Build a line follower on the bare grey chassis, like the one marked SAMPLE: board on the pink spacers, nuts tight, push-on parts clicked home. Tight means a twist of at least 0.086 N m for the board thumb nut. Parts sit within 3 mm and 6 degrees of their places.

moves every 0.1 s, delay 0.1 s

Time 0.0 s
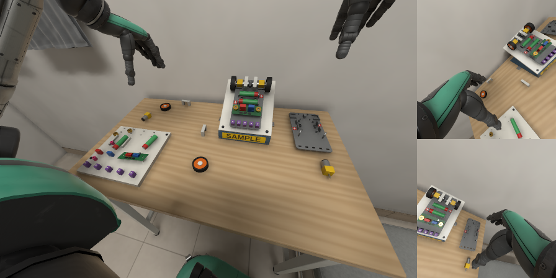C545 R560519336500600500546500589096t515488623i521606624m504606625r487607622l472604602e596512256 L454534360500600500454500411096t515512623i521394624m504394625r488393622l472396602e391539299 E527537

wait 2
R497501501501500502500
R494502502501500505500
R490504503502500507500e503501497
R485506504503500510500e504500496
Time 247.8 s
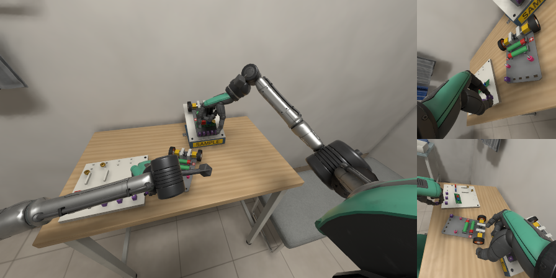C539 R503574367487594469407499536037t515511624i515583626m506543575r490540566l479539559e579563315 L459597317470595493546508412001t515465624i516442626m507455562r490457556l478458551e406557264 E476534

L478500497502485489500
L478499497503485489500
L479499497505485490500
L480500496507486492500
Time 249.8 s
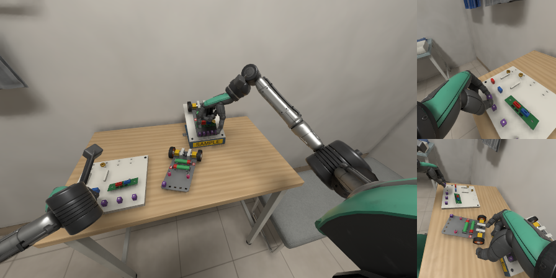C539 R503574367487594469407499536037t515511624i515583626m506543575r490540566l479539559e579563315 L418597311493585552600505505001t515465624i516442626m507455562r490457556l478458551e387567228 E476534

L487508496510487498500
L489512497508489498500
L491519498505494499500
L493524498
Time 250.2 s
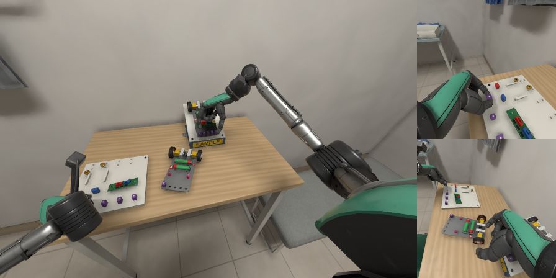C539 R503574367487594469407499536037t515511624i515583626m506543575r490540566l479539559e579563315 L412601311486577562597498524001t515465624i516442626m507455562r490457556l478458551e388570225 E476534

L495517499500500500500
hold
L500500500
hold
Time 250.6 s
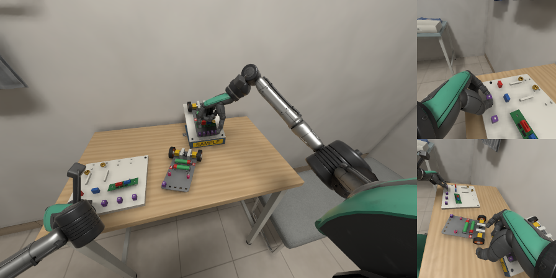C539 R503574367487594469407499536037t515511624i515583626m506543575r490540566l479539559e579563315 L410607310485576563597498526001t515465624i516442626m507455562r490457556l478458551e388572222 E476534

hold
hold
L500502500499499500500
L500504501498498501500
L500507501
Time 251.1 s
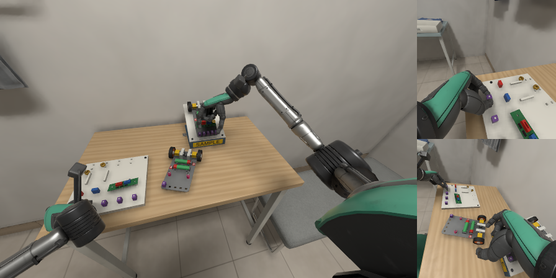C539 R503574367487594469407499536037t515511624i515583626m506543575r490540566l479539559e579563315 L410608310484577562596498527001t515465624i516442626m507455562r490457556l478458551e388572223 E476534

L500507501
L500505500
hold
hold
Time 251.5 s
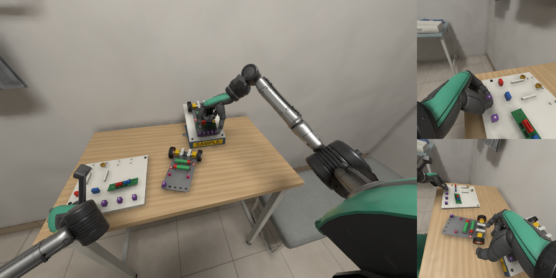C539 R503574367487594469407499536037t515511624i515583626m506543575r490540566l479539559e579563315 L410610311483577561596499528001t515465624i516442626m507455562r490457556l478458551e389573224 E476534

hold
L501502500
L501504500499500501500t500494498i501508497
Lt500498499i500503499
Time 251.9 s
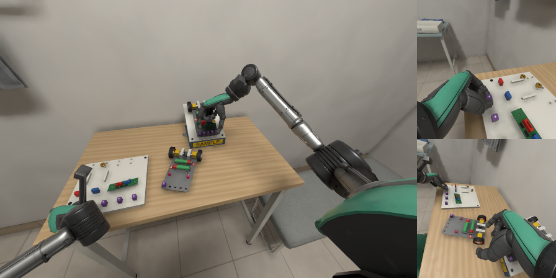C539 R503574367487594469407499536037t515511624i515583626m506543575r490540566l479539559e579563315 L410611311483577561596499528001t515465624i516442626m507455562r490457556l478458551e390573224 E476534

L500501500t500501500i500499500
Lt500501500i500498500
L500500500t501501500i500498500
Lt500502500i499497500
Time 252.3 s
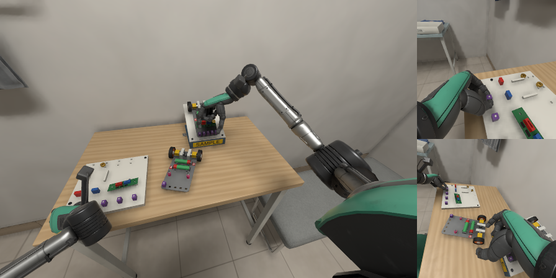C539 R503574367487594469407499536037t515511624i515583626m506543575r490540566l479539559e579563315 L410612311483578561596500528004t515467624i516441626m507455562r490457556l478458551e390574224 E476534

Lt500505500i499494500m500500502r500501501l500501501
Lt500505500r500501502
Lt500503500m500501507r500502506l501502505
Lm500501504r500501504l501501504
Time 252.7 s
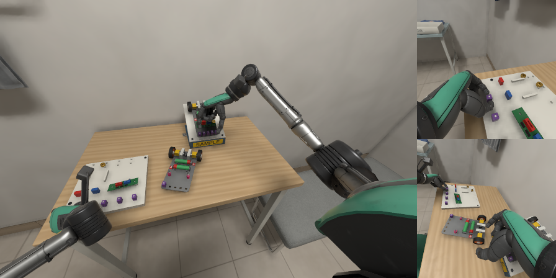C539 R503574367487594469407499536037t515511624i515583626m506543575r490540566l479539559e579563315 L410612311483578561596500528011t515471624i515435626m507455564r490458557l478459552e390574224 E476534

R498501500 L500498500m500501507e498497502
R490510502500497500500 L500491500m499500505r500502503l500500502e497495503
R479521505500495500500 L500484500m499500505r500502503e497494503
R469530507500492500500 L500480500r500501503l500500502
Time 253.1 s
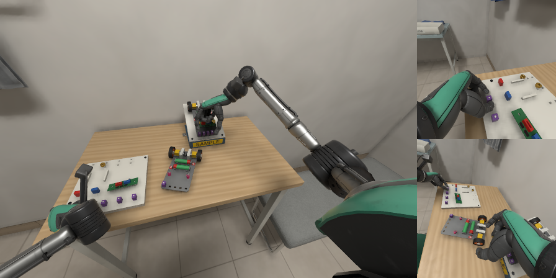C539 R501575367488594469406499534037t515511624i515583626m506543575r490540566l479539559e577564315 L410610311482578561596500528011t515472624i515434626m507457571r490459562l479460556e389573225 E476534

R464536508500490500500 L499480500r500500502l500500502
R462539508500489500500 L500478501m500500501
R464539508500489500500 L500477501500501500500r500499501l500500502
R473536506500491501500 L500484501498505500500r500499501
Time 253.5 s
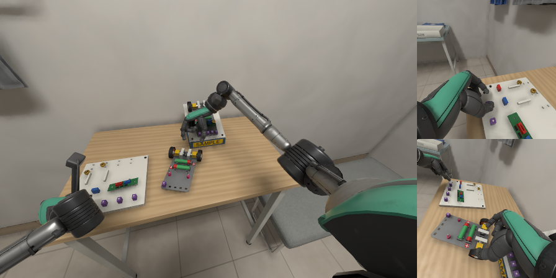C539 R486592371493594467402500519037t515511624i515583626m506543575r490540566l479539559e563566319 L410600311483578561596500527011t515472624i515434626m506457574r490461565l478461558e388571226 E476534

R484531503501495501500 L498493500495510501500l501500501
R493519501501498500500 L499498500494514501500
L499498500493517501500
L499498500493518501500e489483486
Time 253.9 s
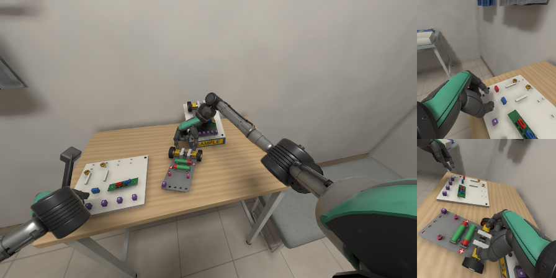C539 R480603372495594466401499512037t515511624i515583626m506543575r490540566l479539559e552567319 L410598311491582557599502512011t515472624i515434626m506457574r490460566l479460559e386567223 E476534

L499499501493518501500t500501500
L498499501492517501500
L498499501492517501500
L499499501493518500500
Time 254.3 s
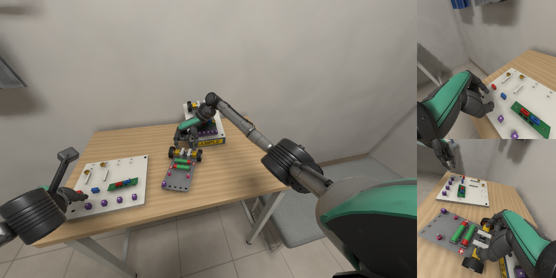C539 R480602372495594466401499512037t515511624i515583626m506543575r490540566l479539559e552567320 L410597311503588548599504486012t515472624i515434626m506457574r490460566l479460559e382561218 E476534

L499499501493518500500
L499498501493517501500
L499498502492517501500
L499499502493517502500
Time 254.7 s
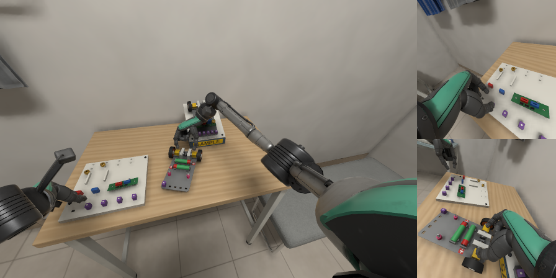C539 R480602372495594466401499512037t515511624i515583626m506543575r490540566l479539559e552567320 L410597311513592536592503461012t515472624i515434626m506457574r490460566l479460559e380556213 E476534

L499499502494517503500i500499499
L500499501495518504500
L500499501495518505500i500499500
L500499501496517506500
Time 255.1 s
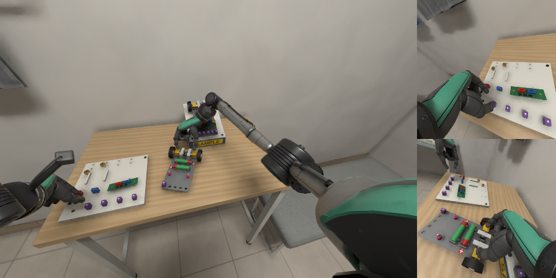C539 R480602372495594466401499512037t515511624i515583626m506543575r490540566l479539559e552567320 L410597311516596524579502438012t515472624i515434625m506457574r490460566l479460559e379552211 E476534

L500499501496517506500t500501500e499493498
L500500501495517506500
R500500500 L501500501495517506500
L501499501496518506500
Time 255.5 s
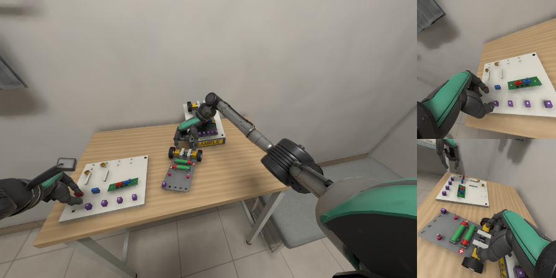C539 R480603372495594466401499512037t515511624i515583626m506543575r490540566l479539559e552567320 L410598312511598513561504421013t515473624i515433626m506457574r490460566l479460559e378550210 E476534

L500499501496518506500
L500499501496517506500
L501500501496517506500
L502501501496515505500
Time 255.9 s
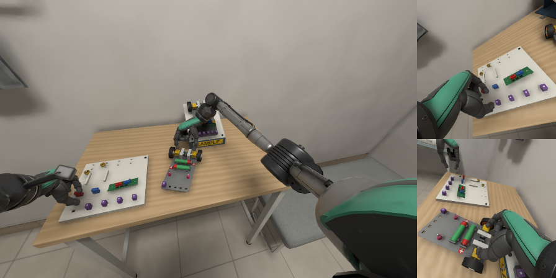C539 R480603372495594466401499512037t515511624i515583626m506543575r490540566l479539559e552567320 L410597312505600505538503408014t515473624i515433626m506457574r490460566l479460559e378549210 E476534

L501503501497512504500
L501511500498507503500
L500519500
L500515500
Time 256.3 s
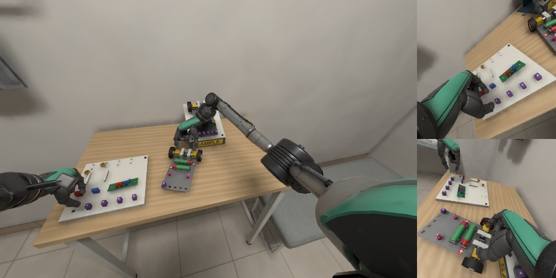C539 R480603372495594466401499512037t515511624i515583626m506543575r490540566l479539559e552567320 L410601312499600500524501403014t515473624i515433626m506457574r490460566l479460559e378549211 E476534

hold
hold
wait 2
R500506500 L500509499500500499500
R500511500 L500517498e500501498
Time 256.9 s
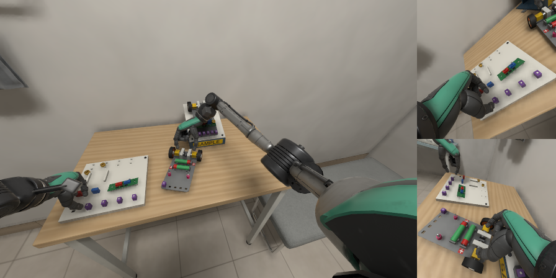C539 R480603372495594466401499512037t515511624i515583626m506543575r490540566l479539559e552567320 L410603312499600501524501403014t515473624i515433626m506457574r490460566l479460559e378551211 E476534

R500513500 L500520498
R500510500 L500515500501500500500
R500510500 L501509500
R500510499
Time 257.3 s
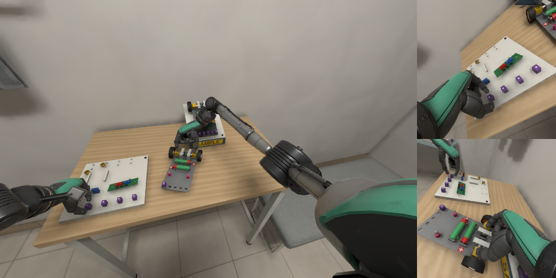C539 R480607373495594466401499512037t515511624i515583626m506543575r490540566l479539559e551568319 L410610312500600500524500403014t515473624i515433626m506457574r490460566l479460559e378552211 E476534

Rt498501500 L500500500
Lt500498500i500504500
Lt500495500i500506500
R501510499 Li500506500
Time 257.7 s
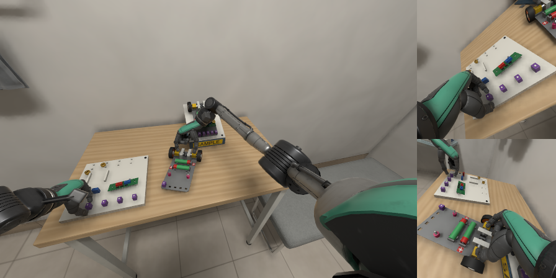C539 R479607373495594467401499512038t516510624i515582625m506543575r490540566l479539559e550567320 L410611312500600501524501403013t515473624i515434626m506457574r490460566l479460559e378552211 E476534

R501510499500501501500t497502501 Lt500496500i501506500
Lt500496500i501506500
Ri499500500 Li501506500
Rt496502500 Lt500498500i500501499
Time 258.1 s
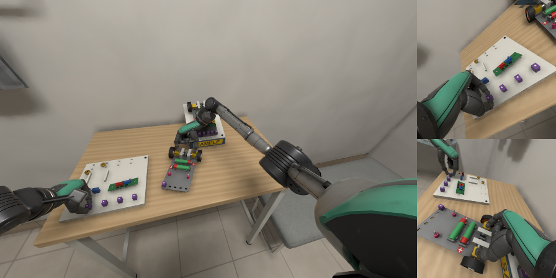C539 R479607374495594467401499513038t516510625i515582626m506543575r490540566l479539559e551568320 L410611312500600501524501403005t515468624i516440626m506457574r490460566l479460559e378552211 E476534

Lt501492498i502511496m500500499r500500499l500500499
Rt496503500 Lt501482494i503520492m500500497r500500497l500500497
Lt503475490i505527488
Rt495503500 Lm500500497r500500497
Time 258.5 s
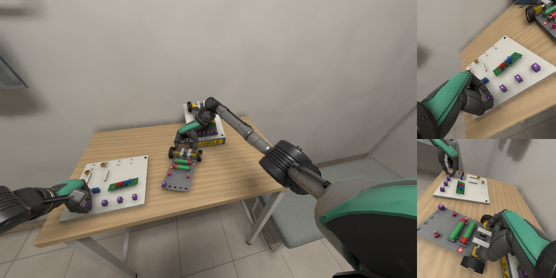C539 R479607373495594467401499513038t516510625i515582625m506543575r490540566l479539559e551568320 L410611312500600501524501403002t515467624i516442626m506457573r490460565l479460558e378552211 E476534

Lt503476490i505526488m500500497r500500497l501499498
Lm500500497l501499498
Lm500500497r500500497l500499498
Rt495504500
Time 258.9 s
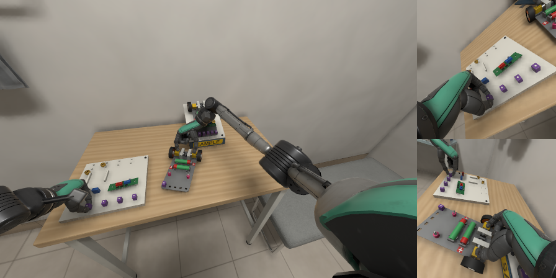C539 R479607373495594467401499513038t516510625i515582625m506543575r490540566l479539559e551568320 L410611312500600501524501403001t515465624i516442626m506456570r490460561l479460556e378552211 E476534

Rt494504500 L500498501i505527488m500500497r500499497l500500498
Ri500500499 L501487501
Rt494504499i501500499 L503475502m500500497r500499498l500499498
L514468506499502500500
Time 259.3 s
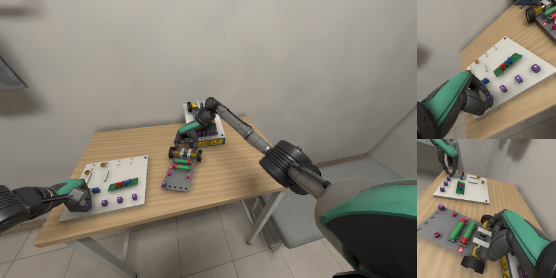C539 R479607373495594467401500513038t516510625i515582625m506543575r490540566l479539559e551568320 L410610312501600501524501403001t515465624i516442626m506456567r490459558l479459553e378552211 E476534

L526469511499505500500m500499497r499499499l500499498
Rt494504500i500500501 L538479516499507500500
L545491519499508500500e507509537
Rt494504500 L549499519498508500500r500499499e511510542
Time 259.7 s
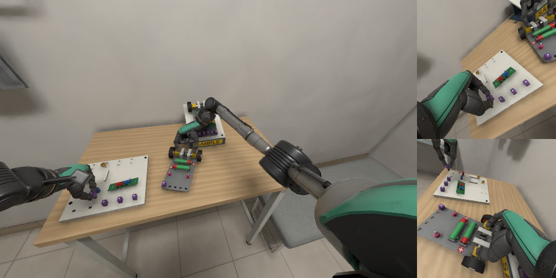C539 R479607373495594467401500513037t515511624i515582625m506543575r490540566l479539559e551568320 L420597315500600501518501402002t515466624i516443626m506455563r490458557l478458551e379552218 E476534

L549500519498508500500e514510542
Rt494505500 L549501519499508500500
L549501519500508500500
Ri499500500 L549501519499508500500
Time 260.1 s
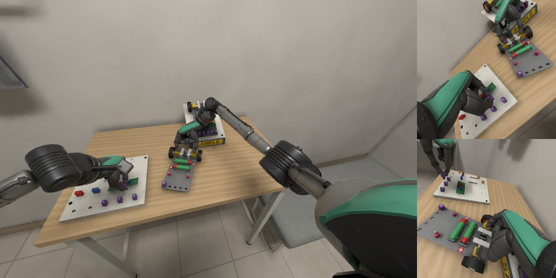C539 R479607373495594467401500513037t515511624i515582625m506543575r490540566l479539559e551568320 L441597323500600499506499400002t515465624i516443626m506455563r490457556l478458551e384556236 E476534

L548501519499509500500
L546507519499509500500e525505534
L542515517499508500500e524506528
L528523511500505500500e518509516
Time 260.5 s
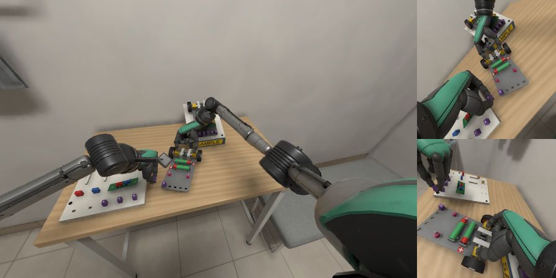C539 R479607373495594467401500513037t515511624i515582625m506543575r490540566l479539559e551568320 L461598330499600497494497400002t515465624i516443626m506455563r490457556l478458551e395559252 E476534

L514526506
Rt493505500 L503518503
hold
L499502501
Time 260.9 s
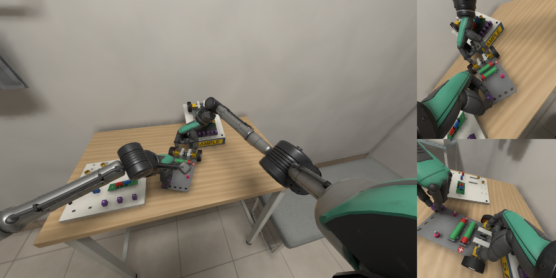C539 R479607373495594467401500513037t515511624i515582625m506543575r490540566l479539559e551568320 L469606333499600497489496401002t515465624i516443626m506455563r490457556l478458551e400563256 E476534

L500501501
hold
Ri501501500
L499501502
L499501503
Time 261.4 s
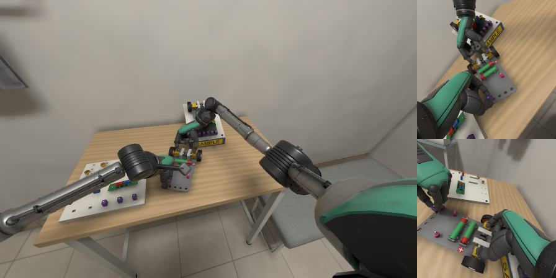C539 R479607373495594467401500513037t515511625i515582625m506543575r490540566l479539559e551568320 L469607333499600497489497401002t515465624i516443626m506455563r490457556l478458551e400563256 E476534

Rt493505499
Ri500499500
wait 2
L499503502499500499500
L499505502498501498500
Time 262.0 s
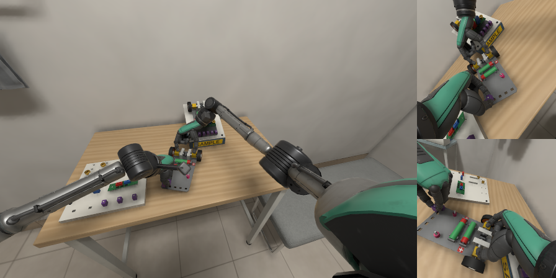C539 R479607373495594467401500513037t515511624i515583625m506543575r490540566l479539559e551568320 L469607333499600497489497401002t515465624i516443626m506455563r490457556l478458551e400563256 E476534

Ri499499500 L499508502
L499509502
hold
hold
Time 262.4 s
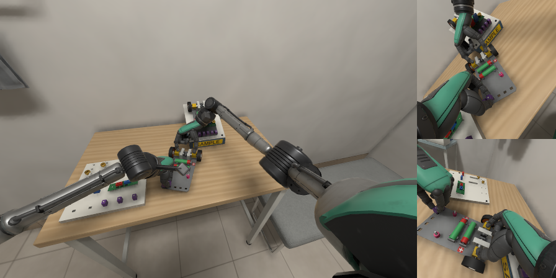C539 R479607373495594467401500513037t515511624i515582625m506543575r490540566l479539559e551568320 L469609333501600495488496401002t515465624i516443626m506455563r490457556l478458551e400564255 E476534

hold
L500505501
L499510501
L499512501
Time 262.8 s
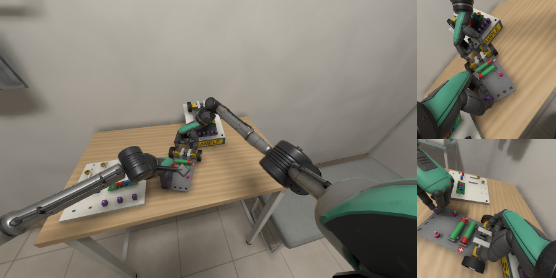C539 R479607373495594467401500513037t515511624i515582625m506543575r490540566l479539559e551568320 L469610333501600496488496401002t515465624i516443626m506455563r490457556l478458551e400565255 E476534

Rt494505500 L498513500500499500500
hold
Rt495504500 L498511500499500501500
L498508501
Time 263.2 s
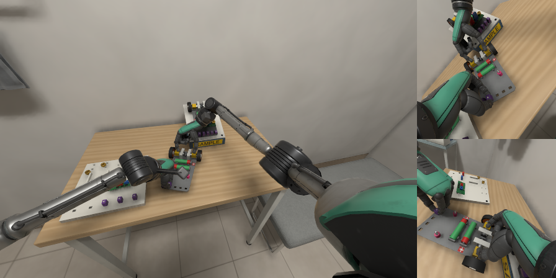C539 R479607374495594467401500513036t514512624i514582625m506543575r490540566l479539559e551568320 L469612334502600497489497401002t515466624i516443626m506455563r490457556l478458551e400566255 E476534

Rt495504500 L499504501
Rt496504500 L499501501
Ri501501500 L499498501
L499498501
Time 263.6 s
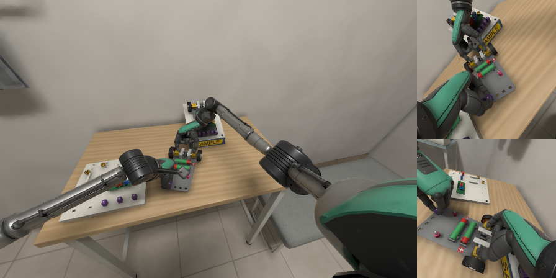C539 R479607373495594467401500513036t515511624i515582625m506543575r490540566l479539559e551568320 L469611333501600497489497401002t515466624i516443626m506455563r490457556l478458551e400565255 E476534

Rt495504500
L500498501
hold
hold
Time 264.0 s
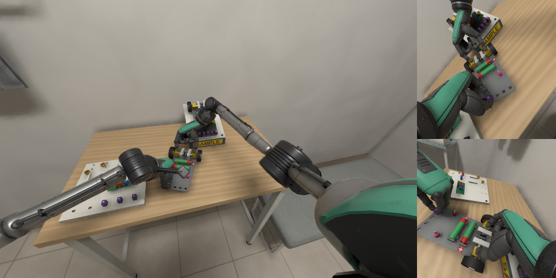C539 R479607373495594467401500513037t516511624i515582625m506543575r490540566l479539559e551568320 L469611333501600496489496401002t515466624i516443626m506455563r490457556l478458551e400565255 E476534

hold
Ri499501500 L499501501
L499502501t502482494i504520492
Lt500494498i501507498
Rt495503500 Lt499500500i498500500
L501501501t499501500i494498500
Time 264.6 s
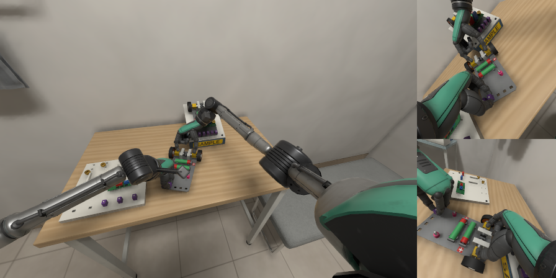C539 R479607373495594467401500513037t516511625i515583625m506543575r490540566l479539559e551568320 L469611333500600496489496401002t516466624i522443626m506455563r490457556l478458551e400565255 E476534

Lt500502500i498499499
Lt500502499i499498499
Lt500506500i499493499m500500502r500501501l500501501
Lt500507500i499492499r500503503
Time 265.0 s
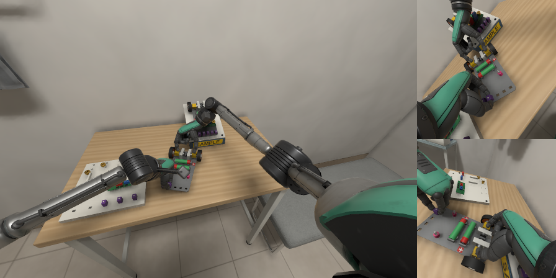C539 R479607373495594467401500513037t516511625i515583625m506543575r490540566l479539559e551568320 L469611333501600496489496401006t515469624i516440626m506455563r490457556l478458551e400565255 E476534

Lt500504501i499494500m500501507r500502506l501502505
Lt500500501i500498500m500501504l500501504
L499498501m500501507l501501506
L498486501i500501500m500500505r500500502
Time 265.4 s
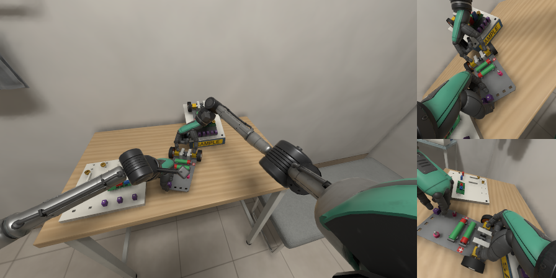C539 R479607373495594467401500513037t516511625i515583625m506543575r490540566l479539559e551568320 L469611333501600496489496401015t515474624i515432625m506456568r490460561l478460555e400565255 E476534

L494472500500499500500m500500505r500500502l501501503e493486502
Ri501500500 L480468495500496500500i500501500r500500502
Ri501500499 L465472489500492500500r500500502l500500501
L453484484501490500500r500500502l500500501
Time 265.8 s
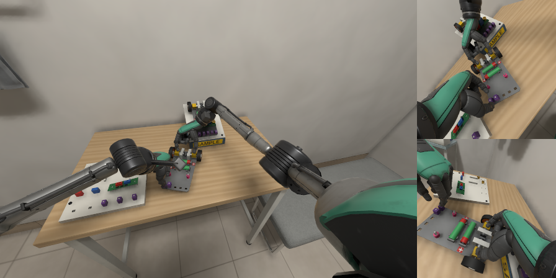C539 R479607373495594467401500513037t516511625i515583625m506543575r490540566l479539559e551568320 L465602332501600497491497400013t515473625i515433626m506457574r490460564l479461559e397561254 E476534

L448494481501489500500t500501500
Ri499500501 L445500481501489500500
L445501481501489501500e477488458
L446503481500489501500
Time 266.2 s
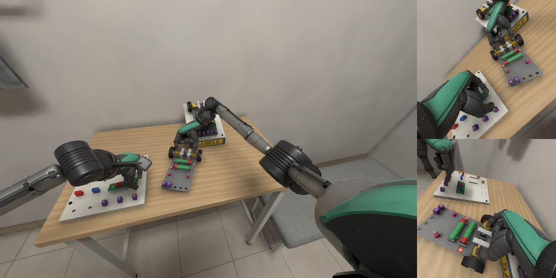C539 R480607373495594467401500513037t516511625i515583625m506543575r490540566l479539559e551568320 L445597324501600499506499400013t515473625i515433626m506457574r490460566l479461560e386558239 E476534

L449505482500490500500i500499500
L460513487500492500500
Rt496504499 L473519492500494501500
L487515497
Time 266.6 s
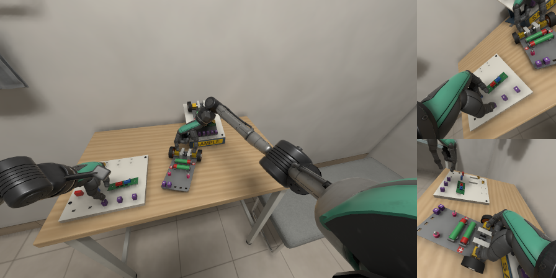C539 R479607373495594467401500513037t516511625i515583626m506543575r490540566l479539559e551568320 L426598317501600501520501402014t515474625i515433626m506457574r490460566l479461560e380553222 E476534

L496506500i500501500
L499501501
Rt496504500i500499499
hold
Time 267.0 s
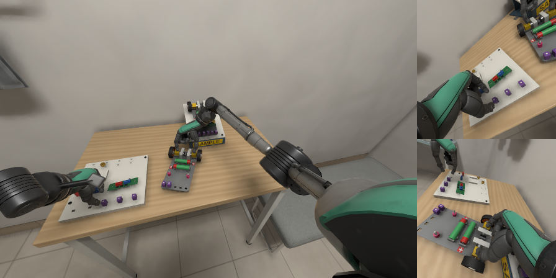C539 R479607373495594467401499513037t516511624i515583625m506543575r490540566l479539559e551568320 L421603315500600501523501403014t515473625i515433626m506457574r490460566l479461560e379554219 E476534

hold
L500510502500499500500
Rt496505501i500501501 L500519501
L500521501
L500517501
